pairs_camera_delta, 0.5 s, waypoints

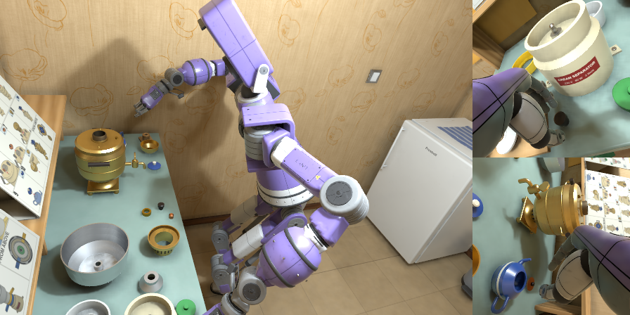R -429 -196 1432, -75 46 48, -20 53 -82, 14, tips 15 26 124, 15 67 125, 6 44 75, -10 41 66. L -86 471 823, -15 83 54, 84 -18 51, 37, tips 15 -21 124, 24 -73 125, 6 -73 125, -10 -40 66. Base. Camera 909, 16 -81 -56

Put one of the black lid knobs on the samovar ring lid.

R: position x=+0 y=+0 z=+0 thumb thumb_x=+1 thumb_y=-1 thumb_z=+0 index index_x=+0 index_y=+0 index_z=+0 middle middle_x=+0 middle_y=+0 middle_z=-1 ring ring_x=+0 ring_y=+0 ring_z=-1 | L: position x=-18 y=+26 z=+12 rotation rx=+0.0 ry=+0.8 rz=+0.4 grip=+1 thumb thumb_x=+0 thumb_y=+0 thumb_z=+0 index index_x=+0 index_y=+0 index_z=+0 middle middle_x=+0 middle_y=+0 middle_z=+0 ring ring_x=+0 ring_y=+0 ring_z=+0 | base forward=+1 left=+0 turn_left=+0.0
